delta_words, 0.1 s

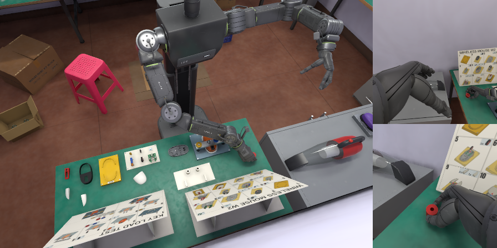R 347 1012 402, 52 82 22, 40 -1 -92, 12, tips 13 22 104, 13 57 105, 5 37 60, -8 34 53, -18 33 48. L 523 656 596, -48 81 -32, -54 1 84, 81, tips 13 10 103, 18 -89 104, 3 -90 105, -11 -90 102, -24 -88 86. Base. Camera 1028, 0 87 50, 100 0 0

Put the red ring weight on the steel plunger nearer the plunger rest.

R left 6 up 18 away 1 close 12t501509498i501493498m500500498r500500498l500500498 B500500500
